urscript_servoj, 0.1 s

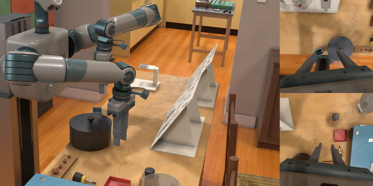R joints 122 52 -121 109 -73 79 -122, 562 -321 151, 0 0 -100, -13 -99 0, 40. L joints 114 11 -86 122 -66 85 -57, 374 -35 228, 0 0 -100, 22 -98 0, 90. Torso joints 612. Base. Camera 979 -1506 846, -26 89 -37, 95 31 6
servoj([2.1254, 0.9043, -2.1063, 1.9078, -1.2819, 1.3838, -2.1274]) # right
rq_move(176) # right
servoj([1.9866, 0.1990, -1.4926, 2.1283, -1.1434, 1.4899, -0.9933]) # left
rq_move(75) # left
set_torso([0.612])
set_base([0.000, 0.000, 0.0000])

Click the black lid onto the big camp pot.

halt
